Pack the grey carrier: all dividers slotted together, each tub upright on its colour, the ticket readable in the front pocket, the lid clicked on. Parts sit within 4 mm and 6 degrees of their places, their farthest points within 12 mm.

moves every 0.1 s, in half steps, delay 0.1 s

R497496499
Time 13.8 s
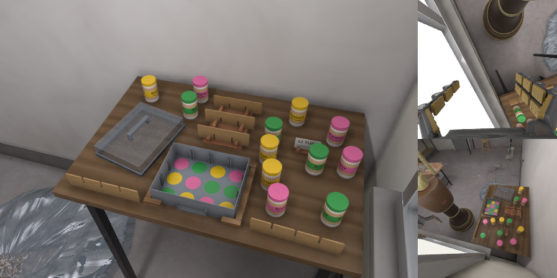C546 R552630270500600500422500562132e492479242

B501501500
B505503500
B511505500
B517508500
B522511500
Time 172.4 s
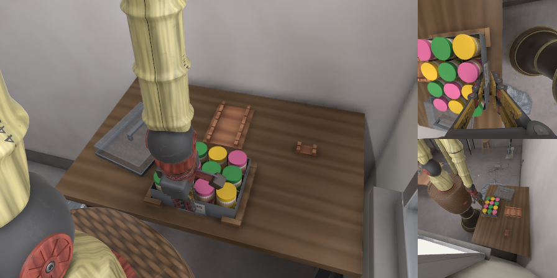C546 R479673365501598521469521407016e476501345

hold
hold
hold
hold
R499478498501500497500
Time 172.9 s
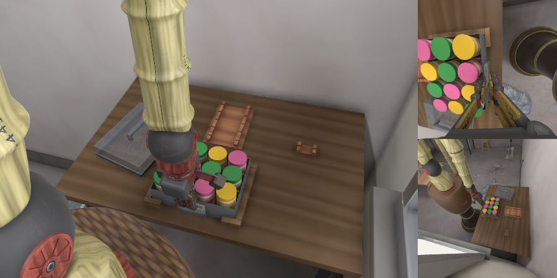C546 R479674365501598521469520407007e477502345

R499460498499500494500
R501448497496500490500
R500450496496500490500
R497462502498502497500
R492476510498508501500
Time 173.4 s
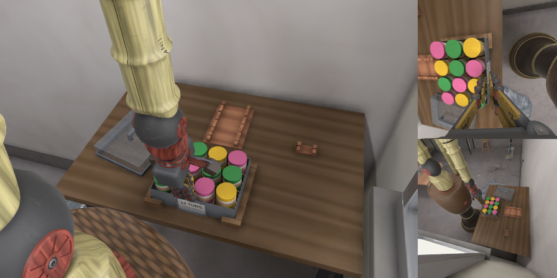C546 R479664365507598520470521407007e470494337

R487486524500518504500
R480490536501528509500
R474492542499534510500
R472492546499536510500
R470494547499536510500
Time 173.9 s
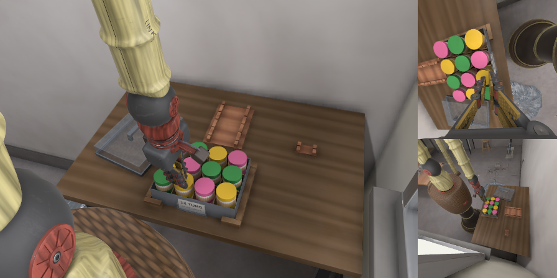C546 R474661373505598518450518415007e465491337

R470496547499538510500
R468496548496538509500
R469494549495536510500
R469494549494536509500
R468494548495538508500
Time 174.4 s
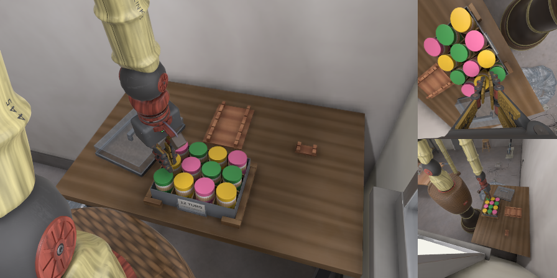C546 R467661386502599513423510437007e462491350

R470496547494538506500
R471494548494538506500
R471494548495538503500
R468496548495540503527
R468496548495540503500
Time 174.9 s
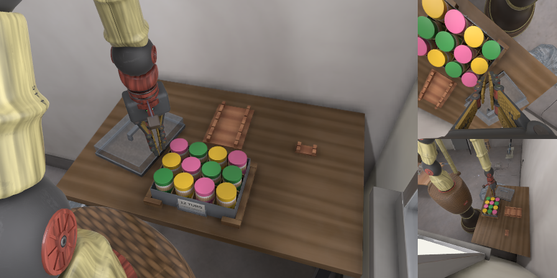C546 R459661399501600506406503466007e456491362

R469498549495538503500
R471498548495538503500
R471498548497540502500
R471498548498540504500
R471498548498538501500
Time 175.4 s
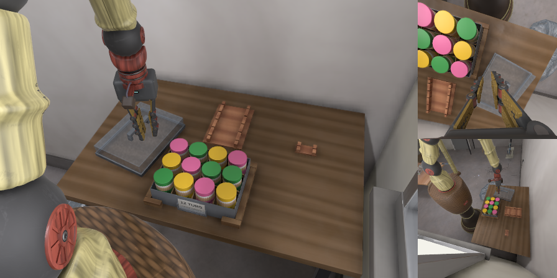C546 R451661413501600501400501502024e451496367

R472500546498536501500
R472500543500534500500
R479500534500528500500
R483498529500524500500
R482504528501524502500
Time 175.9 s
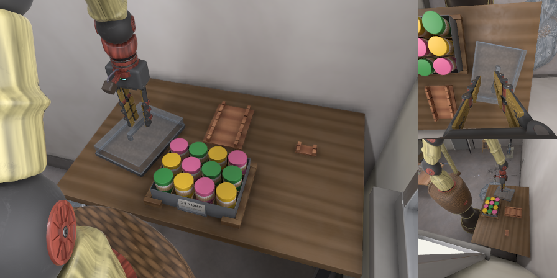C546 R444662425501600499405501532034e446501372

R479506531503528501500
R482510528503524501500
R486510520501516502500
R495506508
hold
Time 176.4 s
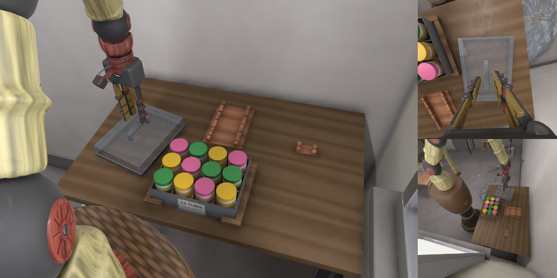C546 R440665432500600499413500549034e444506376

hold
R500496496
R500500496
R501510494502502499500
R502524492
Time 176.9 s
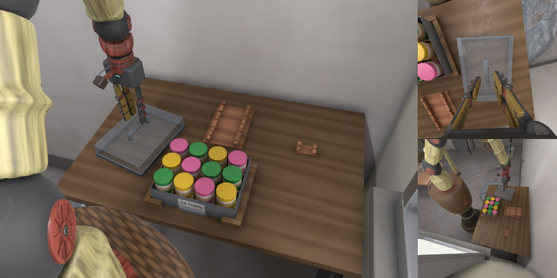C546 R440665432500600500413500549034e444506376

R501534490
R500538493500500500466
R500532496
R501520497
R501506497
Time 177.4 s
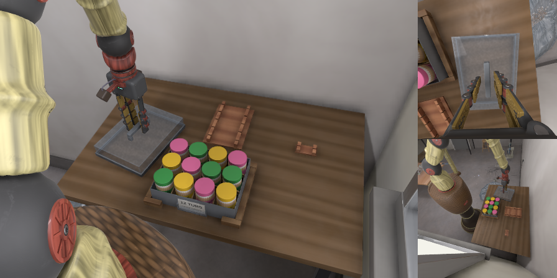C546 R440675431500600500414500550034e443513379

R501498497
hold
hold
hold
hold
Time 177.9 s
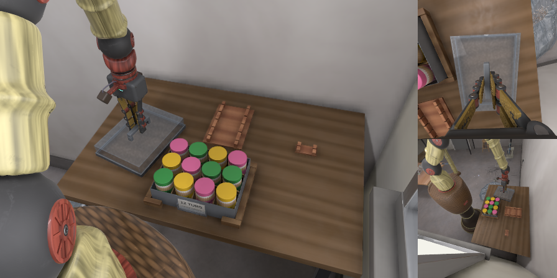C546 R440675431500600500414500550013e443514380

R501480497
R501458497
R502426499500502500500
R505404492500504500500
R512396485500510500500
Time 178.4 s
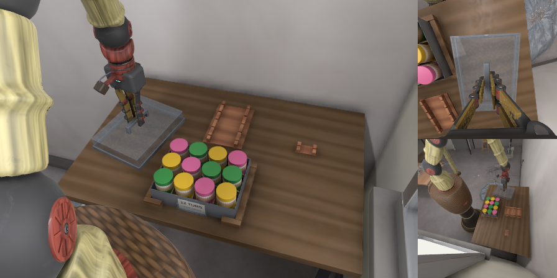C546 R440665431500600500414500551013e444508376

R520404479498516501500
R530432472498524501500
R539460464500530500500
R544482457499536498500
R546490456499538498500
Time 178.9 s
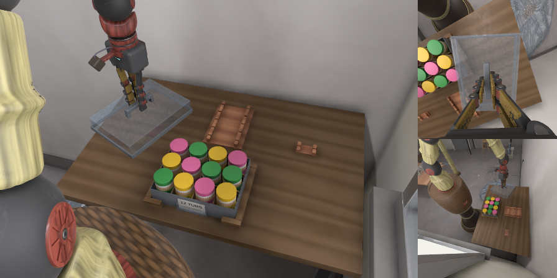C546 R447648424500600501426499567013e448492365

R545496454498538501500
R545496454500538500500
R547496455500538500500
R547494455500538500500
R546496453500538500500
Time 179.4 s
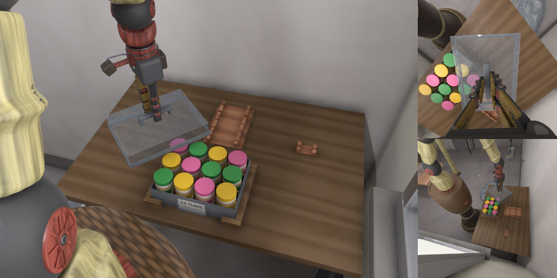C546 R459648413500600500454500589013e455488360

R546494456499536498500
R545496454499536498500
R546496456500538500500
R546496453500538500500
R547494455500538500500
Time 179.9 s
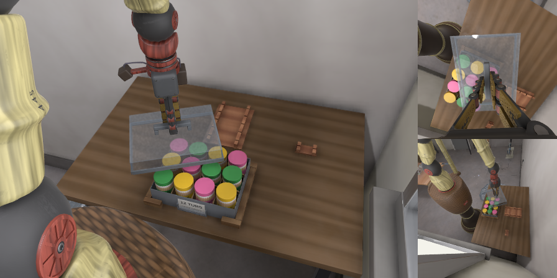C546 R471648401500600500487500599013e462485355

R546494456499538498500
R545498454499538498500
R542498458499534498500
R540502462500532500500
R531506470500524500500
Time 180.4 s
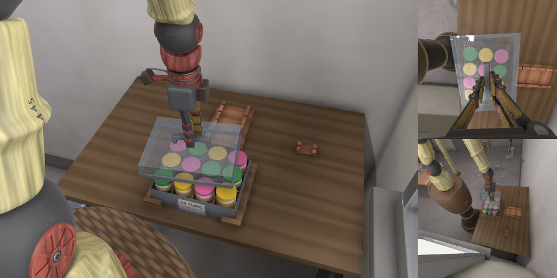C546 R483648390500600500520500598013e470483350

R518510480500516500500
R508506490
hold
hold
hold
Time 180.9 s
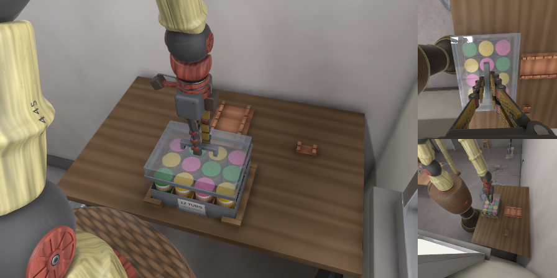C546 R486650387500600500530500595013e473484350

R501506494
R502520496
R502530496
R502532499
R501530497
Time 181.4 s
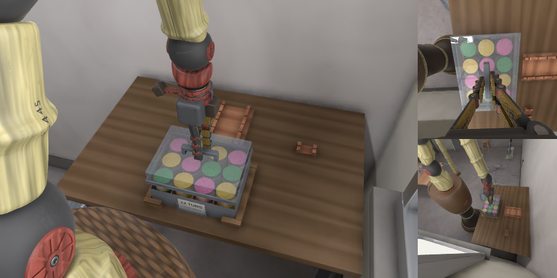C546 R487655387500600500530500595013e474487352

R500524496
R501512497
R501506497
R499502498
R499504498
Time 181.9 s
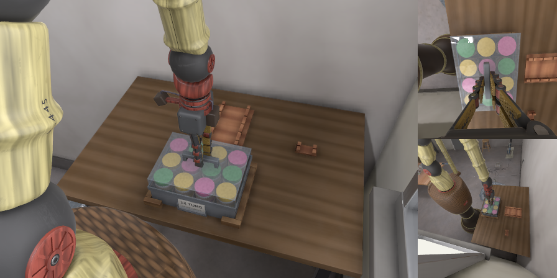C546 R487661387500600500530500595013e476492356

R501504497
R501506497
R500508496
R500510496
R500516496
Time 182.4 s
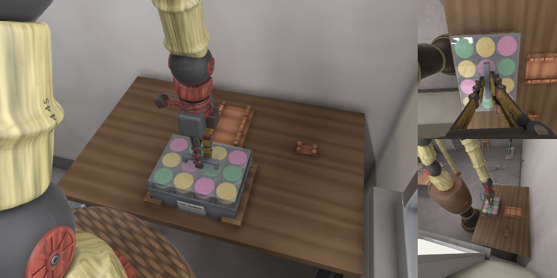C546 R487663388500600500530500595013e476493358

R500522496
hold
hold
R500528496
R499532494
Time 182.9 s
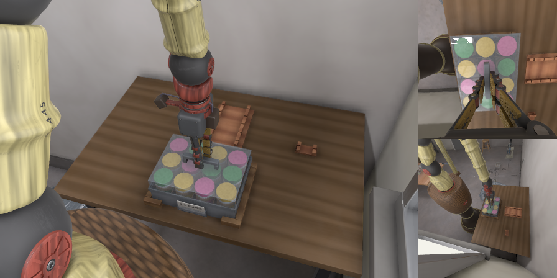C546 R487663388500600500530500595013e476494359

hold
hold
R500520493
R500508493
R500500493
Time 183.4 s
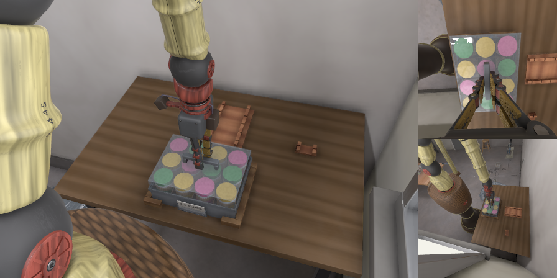C546 R487664388500600500530500595013e477495359

R500492493
R500488493
R499486494
hold
hold
